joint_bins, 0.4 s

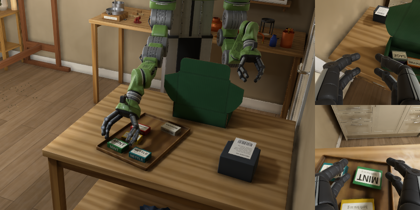R joints 17 48 32 21 2 -62 125, 823 -472 55, 65 -40 -65, -52 -85 0, 82, tips 18 -49 147, 18 49 147, -18 49 147, -18 -49 147. L joints -5 -35 90 90 42 -115 125, 541 139 162, 75 -13 -65, -17 -98 0, 31, tips 18 23 147, 18 -24 147, -18 -24 147, -18 24 147. Torso joints 560. Base. Camera 1992 -539 808, -87 16 -46, 15 99 5

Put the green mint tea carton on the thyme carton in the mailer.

128 128 120 127 122 138 130 167 128 128 128 128 128 128 128 128 128 128 128 128 128 128 128 128 128 128 128 63 128 128 128 128 128 128 128 128 128 128 128 128 128 128 128 128
